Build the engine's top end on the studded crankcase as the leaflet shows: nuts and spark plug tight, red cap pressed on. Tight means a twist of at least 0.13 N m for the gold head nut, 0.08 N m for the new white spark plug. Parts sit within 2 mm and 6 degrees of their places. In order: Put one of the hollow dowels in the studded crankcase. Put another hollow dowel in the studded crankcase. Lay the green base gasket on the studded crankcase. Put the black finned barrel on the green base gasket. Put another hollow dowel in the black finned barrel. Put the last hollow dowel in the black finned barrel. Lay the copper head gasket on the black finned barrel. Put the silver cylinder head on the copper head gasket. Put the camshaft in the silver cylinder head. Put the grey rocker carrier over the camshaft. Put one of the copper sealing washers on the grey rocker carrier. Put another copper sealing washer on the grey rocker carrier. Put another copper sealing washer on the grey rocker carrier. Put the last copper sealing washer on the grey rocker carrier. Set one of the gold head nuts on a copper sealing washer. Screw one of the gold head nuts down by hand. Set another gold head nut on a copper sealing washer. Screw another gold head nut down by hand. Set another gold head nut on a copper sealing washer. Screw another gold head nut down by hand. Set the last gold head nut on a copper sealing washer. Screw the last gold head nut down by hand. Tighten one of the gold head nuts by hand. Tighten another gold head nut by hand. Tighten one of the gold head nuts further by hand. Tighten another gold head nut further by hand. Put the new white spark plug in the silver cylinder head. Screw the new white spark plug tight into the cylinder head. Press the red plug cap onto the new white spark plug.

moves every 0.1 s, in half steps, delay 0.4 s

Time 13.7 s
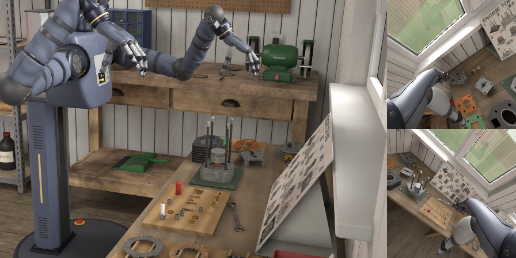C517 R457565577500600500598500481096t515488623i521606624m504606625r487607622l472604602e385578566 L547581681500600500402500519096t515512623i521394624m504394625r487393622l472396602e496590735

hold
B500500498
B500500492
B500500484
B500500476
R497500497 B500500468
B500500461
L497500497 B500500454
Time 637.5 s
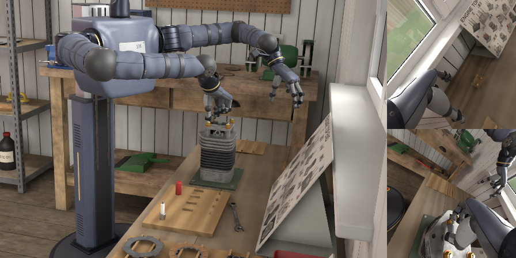C517 R524613629500600500551500586003t517533606i518558608m506543573r490541565l479539559e444560570 L588605671499600500426499568094t515508624i524399625m506399625r490459566l479461560e552553766

Rm500500497r500500497l500500498
Rm500500497l500500498
Ri503483488m500500497r499500497
Rm500500497l500501498
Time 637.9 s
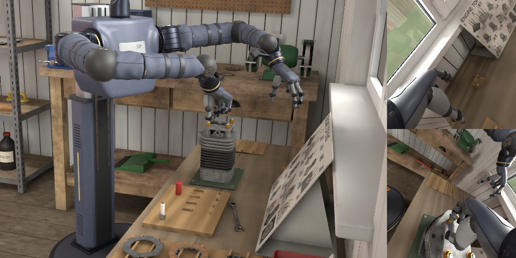C517 R524613628500600500551500586002t517534605i520558608m506543569r491540561l479539555e444560570 L588605671499600500426499568094t515508624i524399625m506399625r490459566l479461560e552553766

hold
Rm500501498r500501499
R499500499500508500500e494486497
R499500499500518500500r500501499l500501499
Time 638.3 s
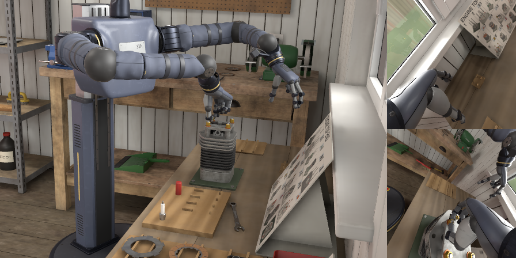C517 R523613629500600500551500586002t517534606i519558608m507544566r490540558l479539553e444560570 L588605671499600500426499568094t515508624i524399625m506399625r490459566l479461560e552553766

R499500499500526500500
R499500499500528500500
R499500499500528500500t505516491m500501499r500502499l500501500
R499500499500530500500
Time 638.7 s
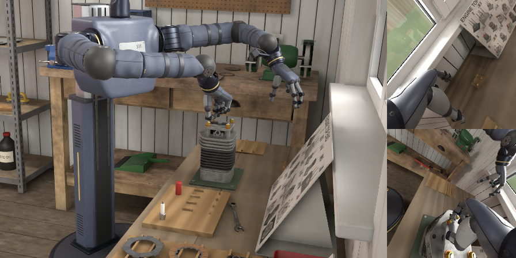C517 R523613629500600500556500583002t516534606i518558608m506544563r490541557l479541552e443558570 L588605671499600500426499568094t515508624i524399625m506399625r490459566l479461560e552553766

R497500500500530500500t504514492i503485490
R497500500500528500500t505516491i504484489
R497498500500528500500e496470502
R496498502500528500500t505518490i504481488
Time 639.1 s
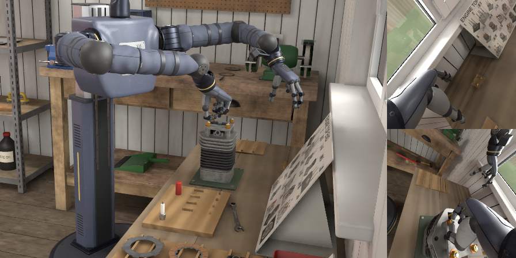C517 R524613628500600500573500568002t516535606i518558607m506545563r490543556l478542551e441554569 L589605671499600500426499568094t515508624i524399625m506399625r490459566l479461560e552553766

R497500503500528500500
R497500503500528500500
R496500502500528500500
R496500502500528500500
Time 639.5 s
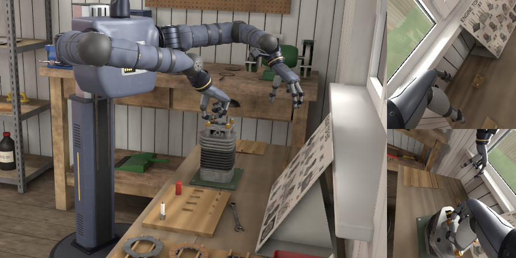C517 R523613628500600500586500551002t516535606i518558607m506545562r490543556l478542551e440549569 L589605671499600500426499568094t515508624i524399625m506399625r490459566l479461560e552553766

R497500503499528501500
R497500503499528501500
R497500503500522500500
R497500503500512500500
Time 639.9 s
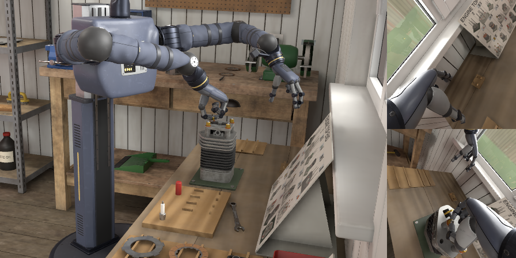C517 R523613628501600501595499531001t515535606i518557608m506545562r490543556l478542551e440547569 L589605671499600500426499568094t515508624i524399625m506399625r490459566l479461560e552553766

hold
hold
hold
hold
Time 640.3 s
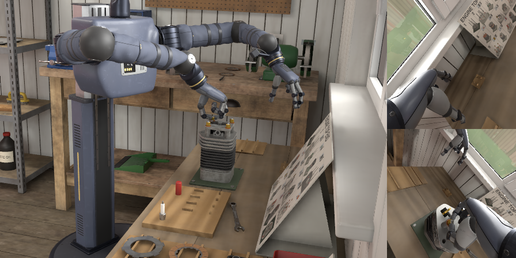C517 R523613628500600501599499516002t515535606i518557608m506545562r490543556l478542551e441546570 L589605671499600500426499568094t515508624i524399625m506399625r490459566l479461560e552553766

Rt507519489
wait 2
Rt504510495i502490494
Rt500500499i500499500
Rt500498500i500501500
Rt500497500i500503500
Rt500495502i499504500
Rt501495501i499506500m500499503r500499502l500499501
Rt502498500m500498507r500497503l501498505
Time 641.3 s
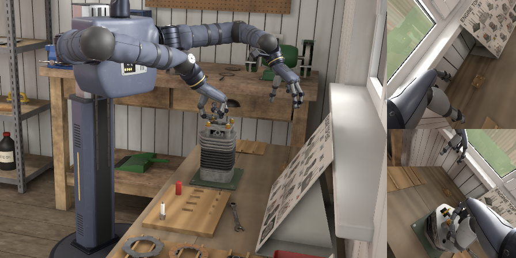C517 R523613628500600501599500516003t514534606i518558608m506545562r490543556l478542551e441546570 L588605671499600500426499568094t515508624i524399625m506399625r490459566l479461560e552553766

Rm500498507r500499505l500499503
Rt502500499m500499507r500499503l501498505
Rm500500505r500500502l500499504
Rt501500500r500501504
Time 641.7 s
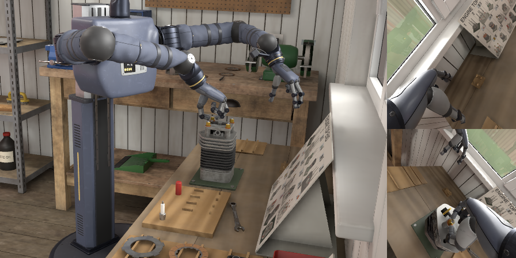C517 R523613628500600500599500516010t515529607i518564608m506544565r490542558l478541552e441546570 L588605671499600500426499568094t515508624i524399625m506399625r490459566l479461560e552553766

Rm500500502r500500504
Rr500500503l501500502
hold
Rr500499501
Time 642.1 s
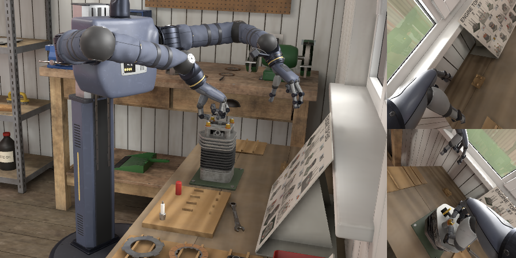C517 R523613628500600500599500516010t517529606i517565608m506543573r490541562l478539558e441546570 L588605671499600500426499568094t515508624i524399625m506399625r490459566l479461560e552553766

Rr500499501
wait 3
R500500500500494500500
R500500500500486500500
R499500499500476500500e494490500
R500500500500468500500
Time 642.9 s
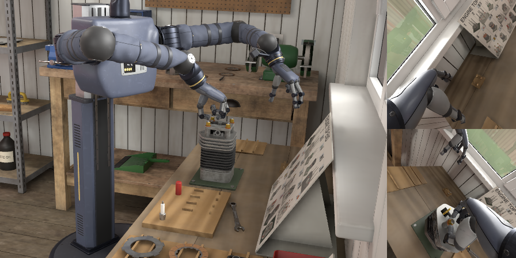C517 R523613628500600500599500516010t517529606i517565608m506543574r490540566l479539560e441546570 L588605671499600500426499568094t515508624i524399625m506399625r490459566l479461560e552553766

R500500500500464500500
R500500500500464500500
R501500499500464500500
R500500500500462500500
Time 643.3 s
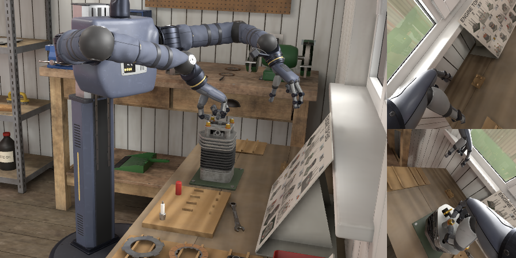C517 R523613628500600500596500530010t517529606i517565608m506543574r490540566l479539560e440545570 L588605671499600500426499568094t515508624i524399625m506399625r490459566l479461560e552554766

R500500500500462500500
R501500499500462500500
R500500500500464500500
R500500500500468500500
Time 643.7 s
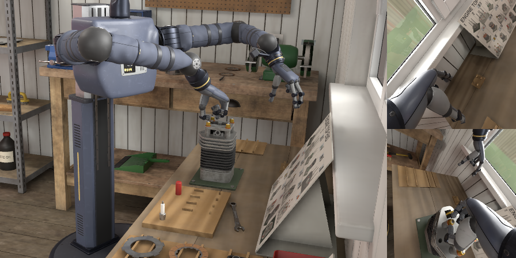C517 R523613628500600500584500555010t517529606i517565608m506543574r490540566l479539560e440549569 L588605671499600500426499568094t515508624i524399625m506399625r490459566l479461560e552554766

R500500500500474500500
R500500500500482500500
hold
hold
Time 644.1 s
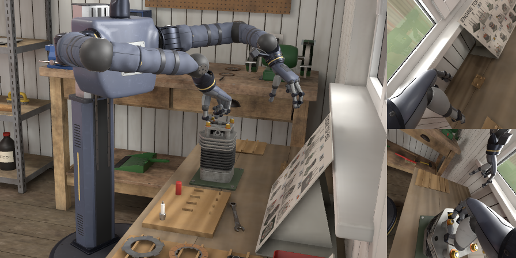C517 R523613628500600500565500576010t517529606i517565608m506543574r490540566l479539560e442556569 L588605671499600500426499568094t515508624i524399625m506399625r490459566l479461560e552554766

hold
Rt500505500i501494499
hold
hold
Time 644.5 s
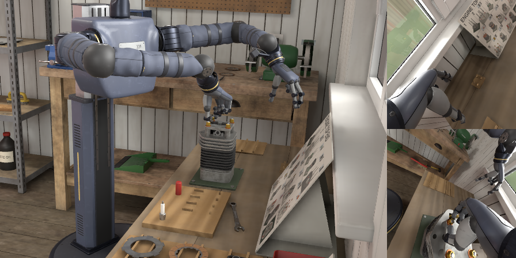C517 R523613628500600500556500583010t517529606i517565608m506543574r490540566l479539560e443557570 L588605671499600500426499568094t515508624i524399625m506399625r490459566l479461560e552554766

Ri500495500
Rt501500498i501497498l500500499
Rt501508495i502490495m500500498r500501498l500500498
Rt502515491i503485490m500500497r500500497l500500497
Rt502517491i503484490m500500497
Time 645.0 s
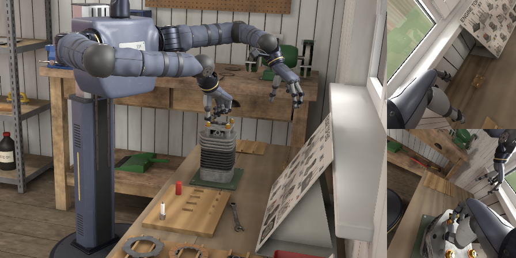C517 R523613628500600500557500582003t518533606i518559608m507543574r490540566l479539559e443557570 L588605671499600500426499568094t515508624i524399625m506399625r490459566l479461560e552554766

Rt502518490i503482489m500500497r500500497l501501497
Ri503481488m500500497r500500497
Rm500500497l501501498
Rm500500497r500500497l500500498
hold
Rm500500497r500501497l500500498
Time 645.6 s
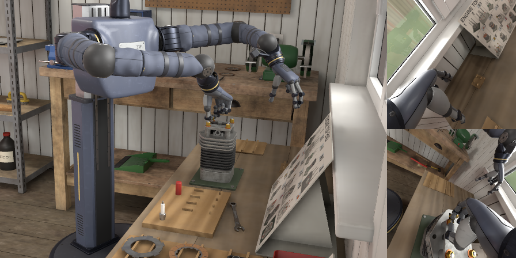C517 R523613628500600500557500582001t518535606i519559608m507543570r490540562l479540556e443557570 L588605671499600500426499568094t515508624i524399625m506399625r490459566l479461560e552554766

hold
hold
R500500500500512500500m500501498r499501499l500501499e496482499
R499500499500524500500
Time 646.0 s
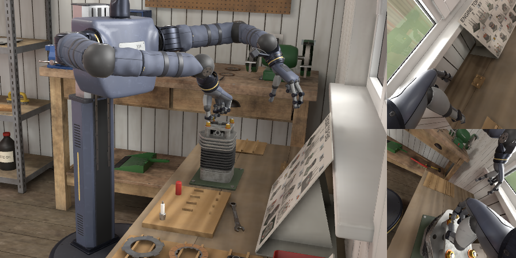C517 R523613628500600500557500582001t517535606i518559608m507543565r491541558l479540553e443557570 L588605671499600500426499568094t515508624i524399625m506399625r490459566l479461560e552554766

R499500499500530500500
R499500499500530500500m500501499r500501499l500501499
R499500499500530500500
R499500499500530500500
R497500500500528500500
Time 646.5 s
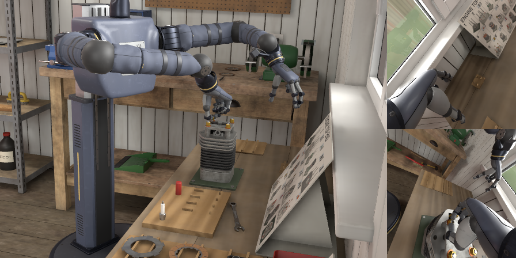C517 R523613628500600500566500575002t516535606i518558608m507544563r490542557l478541552e441553569 L588605671499600500426499568094t515508624i524399625m506399625r490459566l479461560e552553766

R499500501500528500500
R499500501500530500500
R499500501500530500500e505476507
R497500500500530500500
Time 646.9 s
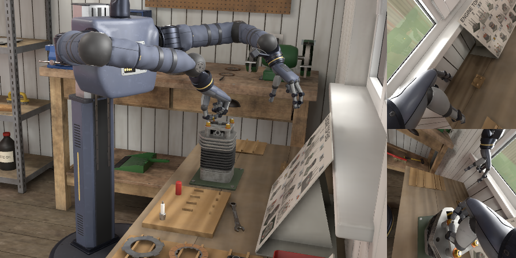C517 R523613628500600501581500558001t515535606i518558608m507545562r490542556l478542551e440548569 L588605671499600500426499568094t515508624i524399625m506399625r490459566l479461560e552553766

R497500500500530500500
R499500499499530501500t507518490r500501500
R499500499499530501500
R499500499500530500500
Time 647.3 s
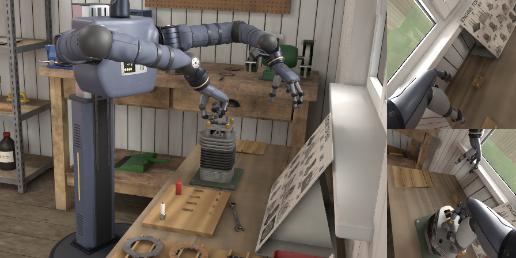C517 R523613628500600501592500538001t514535606i519558608m507545562r490542556l478542551e440544570 L588605671499600500426499568094t515508624i524399625m506399625r490459566l479461560e552553766

R499500501500528500500e510496507
hold
R497502503499506501500
hold
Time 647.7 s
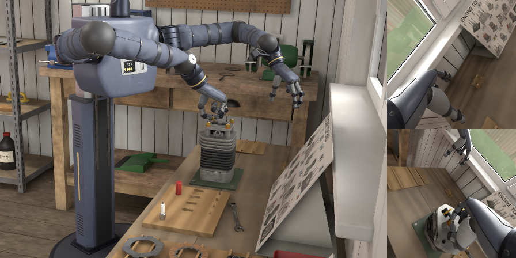C517 R523613628500600500599500517001t514535606i519558608m507545562r490543556l478542551e442543571 L588605671499600500426499568094t515508624i524399625m506399625r490459566l479461560e552553766

R497502503500500500500
hold
hold
hold
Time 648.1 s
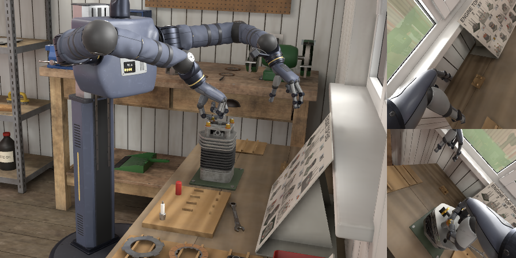C517 R523613628500600500600500506001t514535606i519558608m507545562r490543556l478542551e443542572 L588605671499600500426499568094t515508624i524399625m506399625r490459566l479461560e552554766

hold
Rt508518489
hold
hold
R499500501
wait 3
Rt504512494i502489494
Rt500502499i500498499
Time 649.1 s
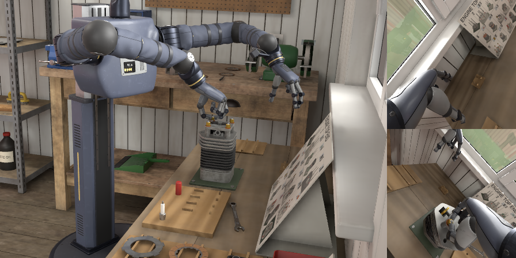C517 R523613627500600500600500506001t516535606i518557608m507545562r490543556l478542551e442543572 L588605671499600500426499568094t515508624i524399625m506399625r490459566l479461560e552554766

Rt500499500i500501500
Rt500497500i500503500
Rt501495502i500504500
Rt500494502i499506500m500499502r500499501l500499501
Rt501497500m500499506r500500503l500500503
Rm500499508r500498506l500499504
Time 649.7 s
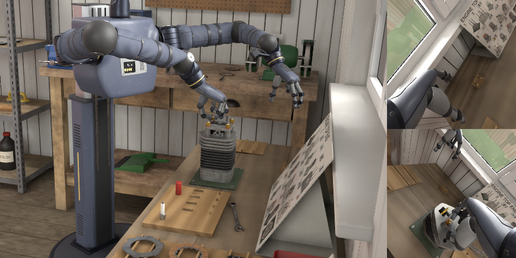C517 R523613628500600500600500506003t515534606i518558608m507545562r490543556l478542551e443543572 L588605671499600500426499568094t515508624i524399625m506399625r490459566l479461560e552554766

Rt502501499m500499507r500499503l501497504
Rm500500506r500497504l501498505
Rr500498504
hold
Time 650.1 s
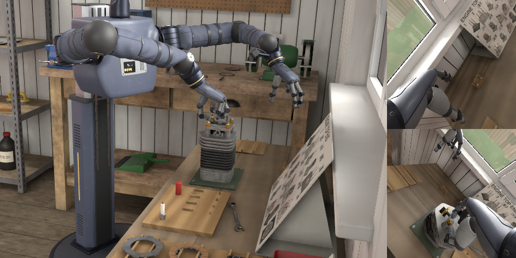C517 R523613628500600500600500506011t516529607i518564608m507544566r490543558l478542553e443543572 L588605671499600500426499568094t515508624i524399625m506399625r490459566l479461560e552554766

Rl500500502
Rr500501501
Rr500501501
hold
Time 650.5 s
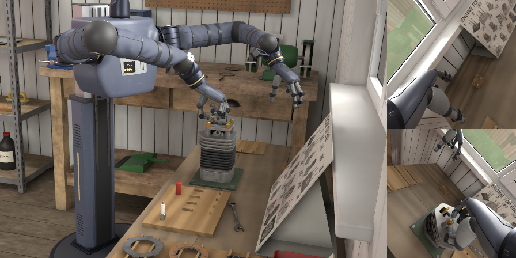C517 R523613628500600500600500506010t517529607i517565608m507543573r490539564l479539558e443543572 L588605671499600500426499568094t515508624i524399625m506399625r490459566l479461560e552554766

hold
R499490501
R499480501
R499470501
R500464500
R500468500
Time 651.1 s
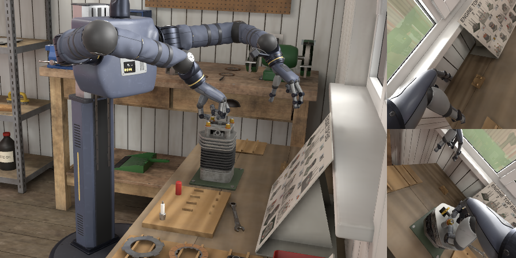C517 R523613628500600500600500506010t518529607i517565608m507544574r490540566l479539560e443542572 L588605671499600500426499568094t515508624i524399625m506399625r490459566l479461560e552554766

R500478500
R500488500
hold
hold
